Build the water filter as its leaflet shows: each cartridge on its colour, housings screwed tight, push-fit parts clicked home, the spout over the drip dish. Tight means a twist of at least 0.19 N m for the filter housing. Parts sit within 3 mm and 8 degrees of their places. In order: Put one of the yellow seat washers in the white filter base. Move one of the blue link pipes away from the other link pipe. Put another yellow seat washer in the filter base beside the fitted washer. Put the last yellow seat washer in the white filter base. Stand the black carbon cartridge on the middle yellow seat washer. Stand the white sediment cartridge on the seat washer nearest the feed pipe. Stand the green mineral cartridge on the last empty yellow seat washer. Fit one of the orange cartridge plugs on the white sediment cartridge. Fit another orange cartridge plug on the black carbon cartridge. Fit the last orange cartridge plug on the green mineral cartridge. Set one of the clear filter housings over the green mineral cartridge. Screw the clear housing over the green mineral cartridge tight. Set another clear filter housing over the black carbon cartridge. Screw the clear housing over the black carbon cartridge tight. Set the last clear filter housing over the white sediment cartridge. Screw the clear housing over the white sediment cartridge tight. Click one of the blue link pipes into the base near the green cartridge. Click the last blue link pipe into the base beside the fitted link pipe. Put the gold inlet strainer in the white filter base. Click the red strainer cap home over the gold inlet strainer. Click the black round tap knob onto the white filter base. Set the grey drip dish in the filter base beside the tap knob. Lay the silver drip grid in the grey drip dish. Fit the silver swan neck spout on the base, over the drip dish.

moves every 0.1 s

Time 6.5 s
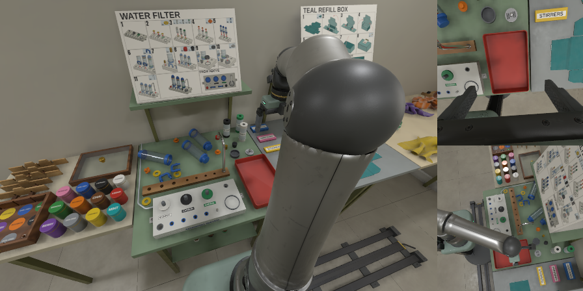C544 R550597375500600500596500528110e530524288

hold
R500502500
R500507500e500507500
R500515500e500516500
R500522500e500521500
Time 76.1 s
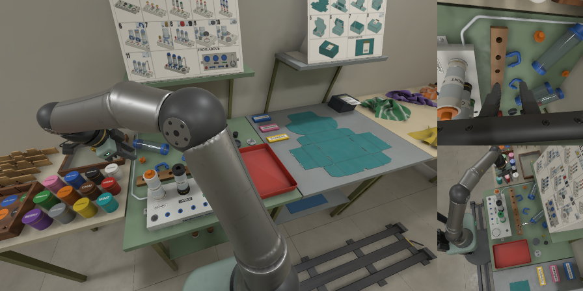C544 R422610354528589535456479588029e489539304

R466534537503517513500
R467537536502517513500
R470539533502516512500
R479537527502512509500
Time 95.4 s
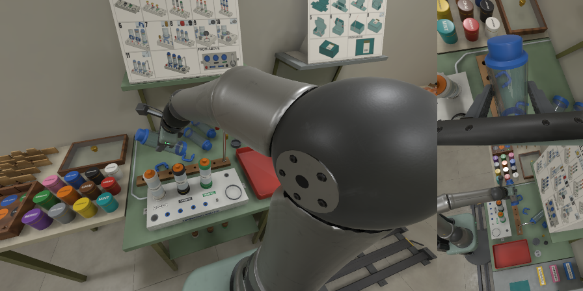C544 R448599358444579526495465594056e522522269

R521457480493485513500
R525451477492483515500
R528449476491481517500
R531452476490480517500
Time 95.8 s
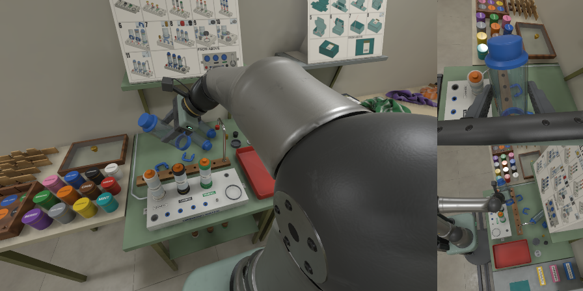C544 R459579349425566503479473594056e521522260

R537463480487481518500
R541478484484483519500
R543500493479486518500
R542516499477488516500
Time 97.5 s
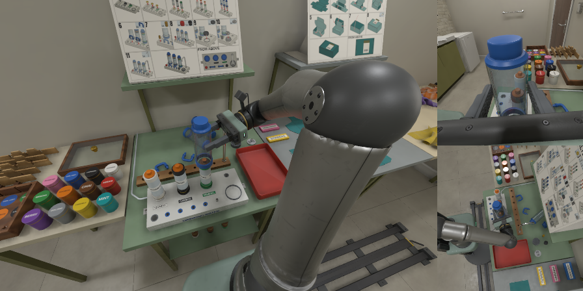C544 R487587343413522456455499589056e538526292

R500535500
R500537500
R500538500
R501537500
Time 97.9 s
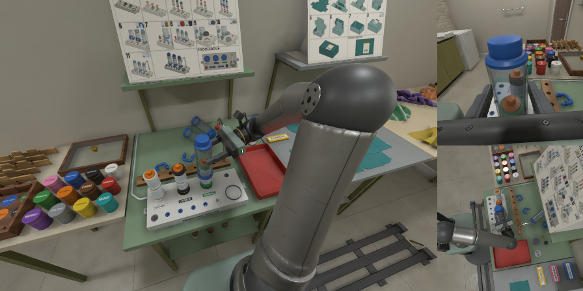C544 R486604343413522456455499589056e542530301

R501535500
R500529500
R500521500
R500510500
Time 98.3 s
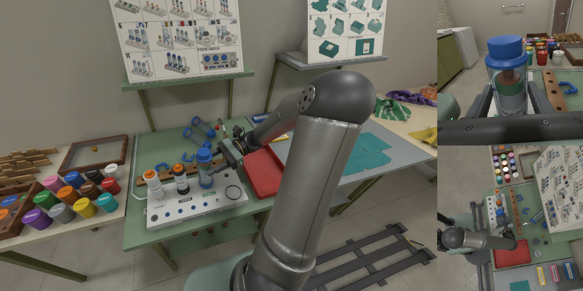C544 R487617343413522456455499589056e546535310

hold
R500500500500500500500
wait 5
R500500500500500500510
R500500500500500500508
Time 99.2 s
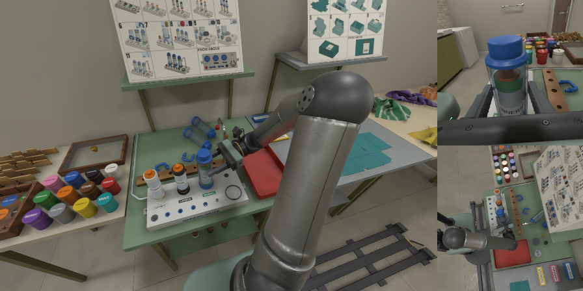C544 R487617343413522456455500589058e546535311

hold
hold
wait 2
R504494502
R510486505
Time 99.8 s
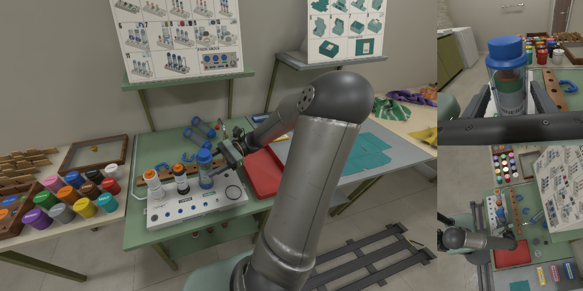C544 R487616343413522456455500589064e546535310

R516476509502499498500
R519468513506498497500
R513468516514495493500
R503473518521492489497
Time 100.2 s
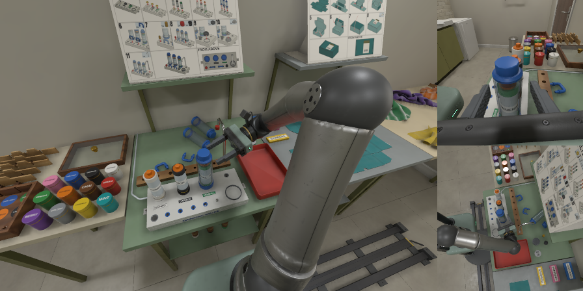C544 R494604349416533456451492587064e543530302

R494481517524491486500
R489488515525491486500
R487490512525490486500
R487490509525489486500
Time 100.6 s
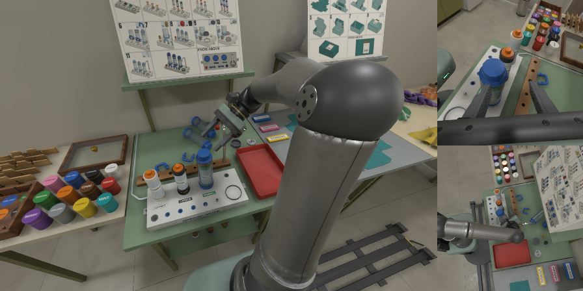C544 R490597355433565463436474572061e536526293

R487490504524487485500
R488491498521486484500
R492494491519485483500
R496497486518483482497
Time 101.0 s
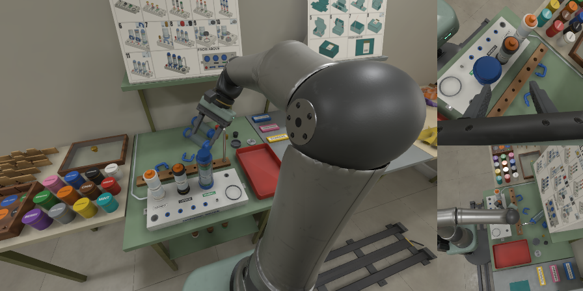C544 R485593354458588477416472546061e529523281

R501501482516482481500
R504504480515482481500
R505507481514483482500
R505511483512485484500
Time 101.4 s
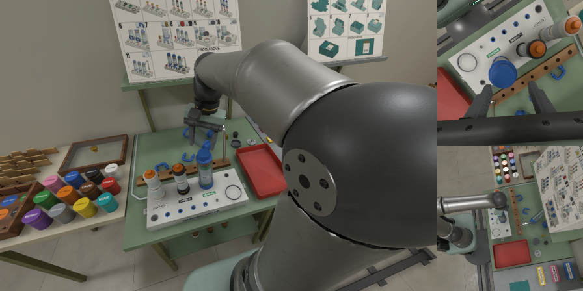C544 R487595346489599493402491516058e524522267

R504515489507490489500
R502517494503495495500
R501512499
hold
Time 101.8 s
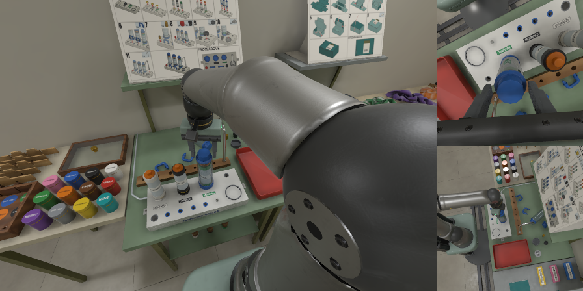C544 R488601343500600500400500505058e523522262

hold
R499500500500500500479
hold
R500500500
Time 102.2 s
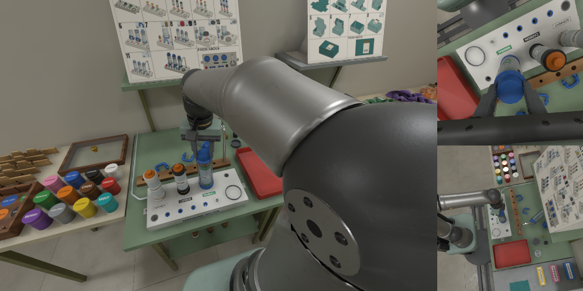C544 R488601343500600500400500505041e523522262

hold
R500500500500504500500
R500500500500523500500
R500500500500542500500
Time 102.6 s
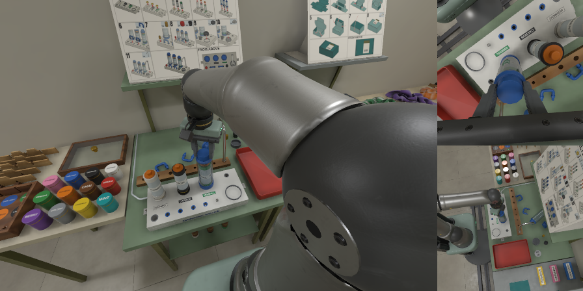C544 R488601343500600500404500529041e523522262

R500500500500550500500
R500500500500552500500
R500500500500552500500
R500500500500552500500e494500498
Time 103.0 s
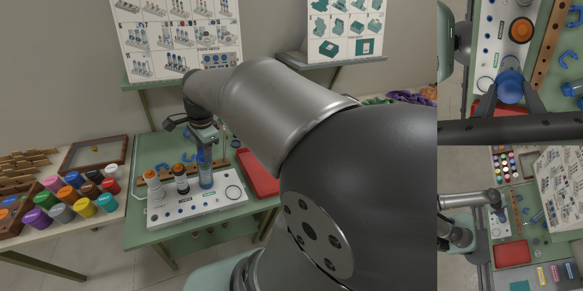C544 R488601343500600500453500588041e522522262

R500500500500552500500
R500500500500552500500
R500500500500552500500
R500500500500552500500
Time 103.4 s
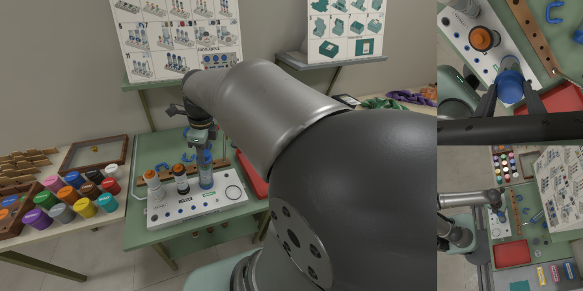C544 R488601343500600500531500595041e520522261

R500500500500552500500
R500500500500552500500e494501498
R500500500500552500500
R500500500500552500500
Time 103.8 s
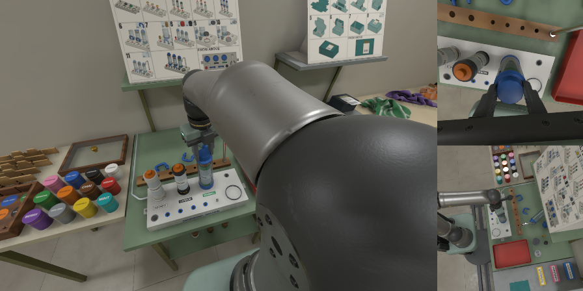C544 R488601343500600500590500544041e518522260

R500500500500552500500
R500500500500553500500e491502498
R500500500500552500500
R500500500500552500500
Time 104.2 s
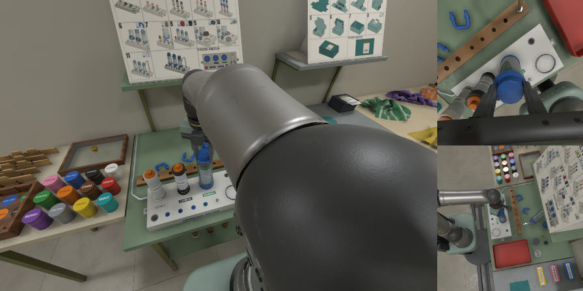C544 R488601343500600500594500466041e515523259

R500500500500552500500e487502497
R500500500500552500500
R500500500500552500500e480505495
R500500500500552500500
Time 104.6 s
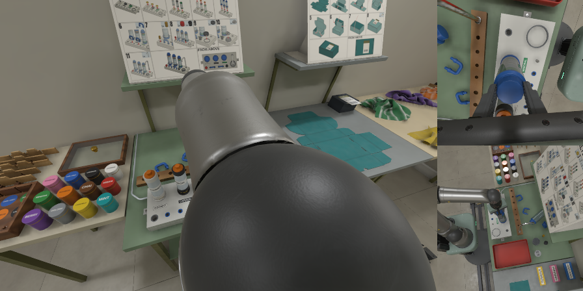C544 R488601343500600500541500409041e508524257

R500500500500552500500e471509493
R500500500500548500500
R500500500500530499500
hold
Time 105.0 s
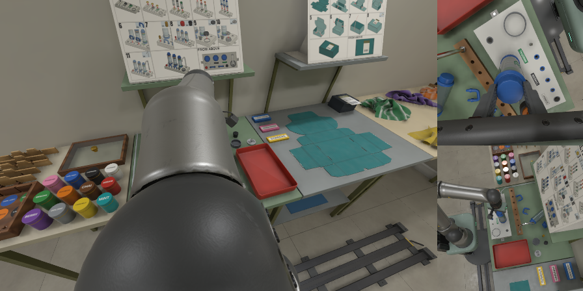C544 R488601343500600500486500401041e497528254

hold
hold
R500500500500500500517
hold
hold
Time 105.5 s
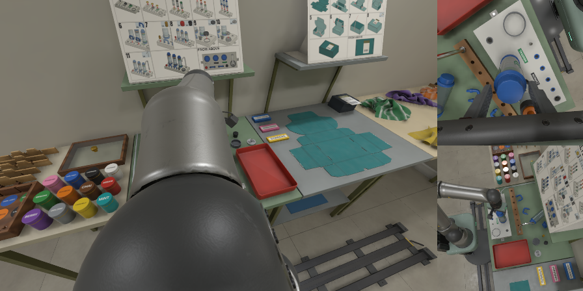C544 R488601343500600500485500401058e497528254

hold
R500500500500488500500
R500500500500466500500
R501500500500451500500e529490507
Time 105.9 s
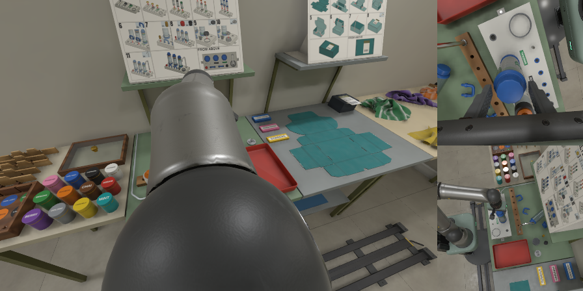C544 R488601343500600500510500400058e502526255

R501500500500447500500
R500500500500447500500
R500500500500448500500
R500500500500448500500e513498505
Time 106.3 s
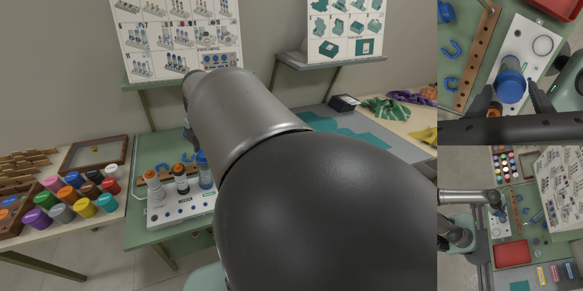C544 R488602343500600500579500439058e513523258

R500500500500447500500
R500500500500447500500
R500500500500447500500
R500500500500447500500
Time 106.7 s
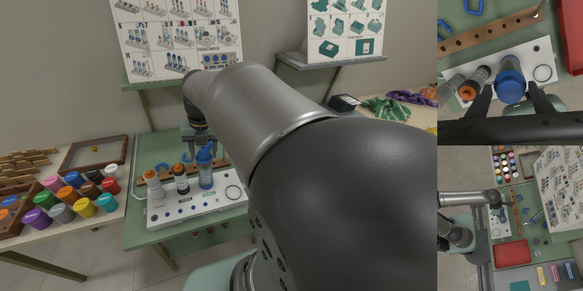C544 R488601343500600500599500516058e518523260

R500500500500447500500
R500500500500447500500
R500500500500448500500
R500500500500447500500e501500500
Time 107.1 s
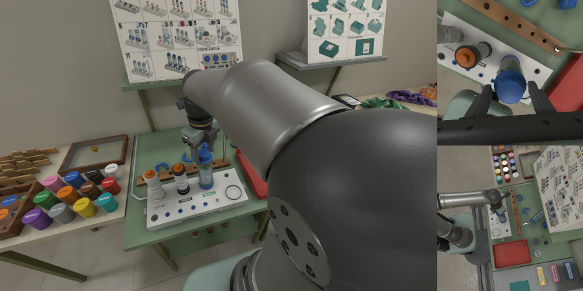C544 R488601343500600500556500583058e520522261

R500500500500447500500
R500500500500447500500
R500500500500447500500
R500500500500447500500
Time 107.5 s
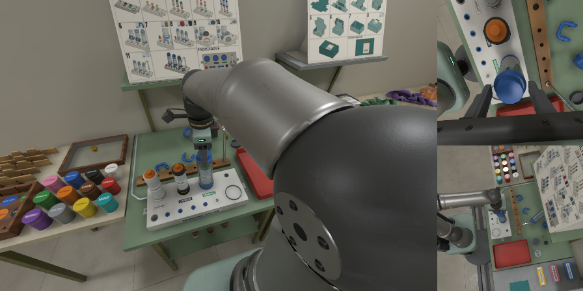C544 R488601343500600499478501598058e521522262

R500500500500447500500
R500500500500459500500
R500499500500481500500
hold
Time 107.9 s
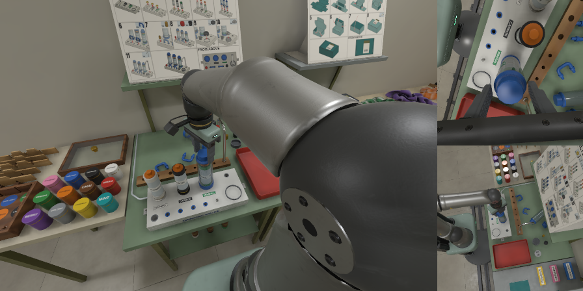C544 R488601343500600499429501570058e522522263

R500500500
R500500500501500500479
hold
hold
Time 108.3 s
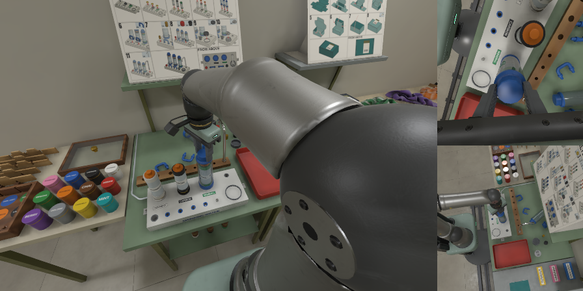C544 R488601343500600500428500570041e522522262

hold
R500500500500512500500
R500500500500534500500
R500500500500548500500
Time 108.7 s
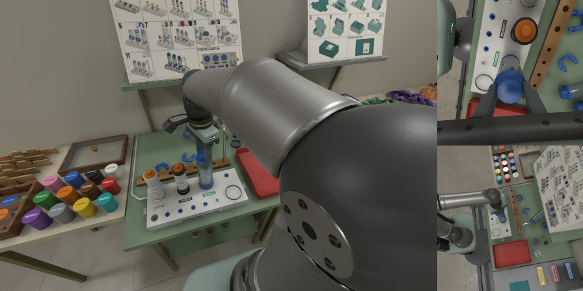C544 R488601343500600500447500585041e522522262

R500500500500551500500e495500498
R500500500500552500500
R500500500500552500500
R500500500500552500500
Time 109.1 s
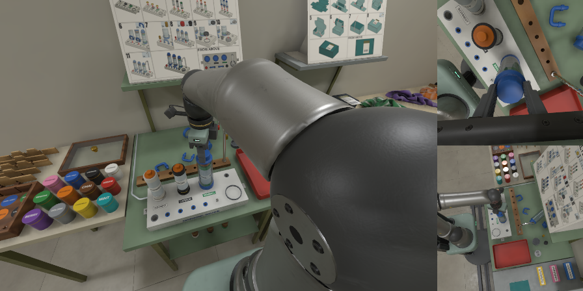C544 R488601343500600500523500597041e520522262

R500500500500553500500
R500500500500552500500e494501497
R500500500500552500500
R500500500500552500500
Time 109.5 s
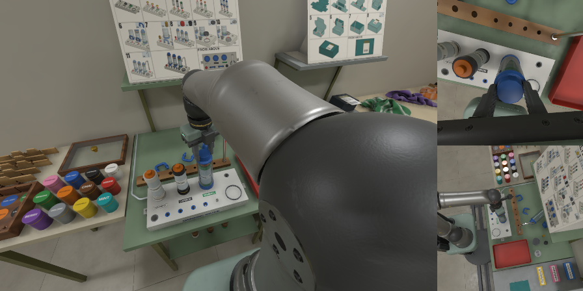C544 R488601343500600500586500550041e518522261

R500500500500552500500
R500500500500552500500e492501497
R500500500500552499500
R500500500500552499500
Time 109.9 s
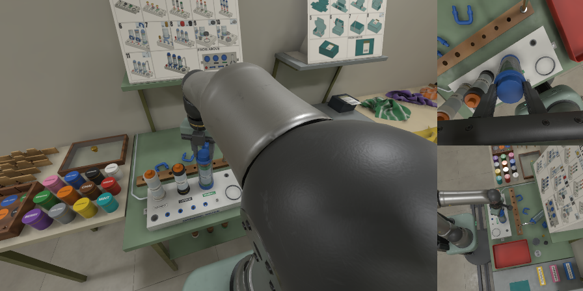C544 R488602343500600500596500474041e516523260

R500500500500552499500e487502496
R500500500500552499500
R500500500500552499500
R500500500500552499500e478506494
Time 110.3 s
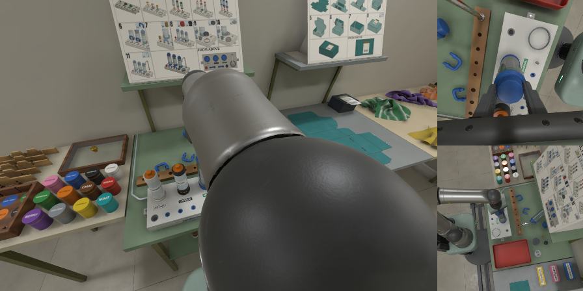C544 R487602343500600500548500412041e509524257

R500500500500552499500
R500500500500552499500e467510493
R500500500500552500500
R500500500500552500500
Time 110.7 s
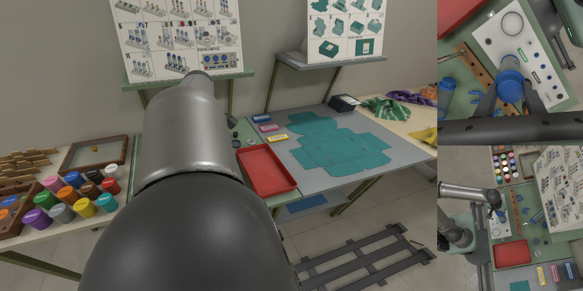C544 R488602343500600500470500405041e495528254

R500500500499551499500
R500500500499540499500e466517499
R500500500500519500500
hold
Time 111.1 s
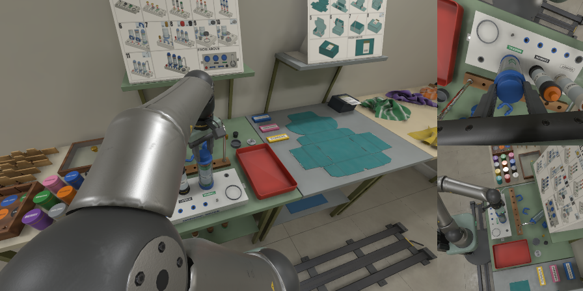C544 R488602343500600500424500435041e483535253

hold
R500500500500499500517
hold
hold
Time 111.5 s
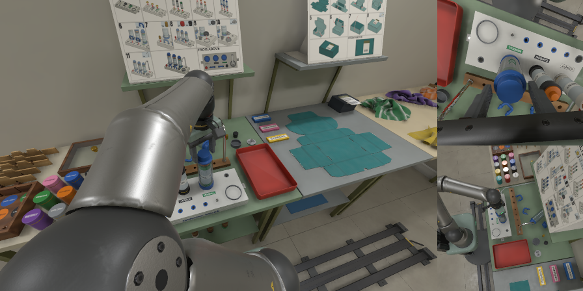C544 R487602343500600500424500435058e483535253

hold
R500500500500497500500
R500500500500479500500
R500500500500459500500
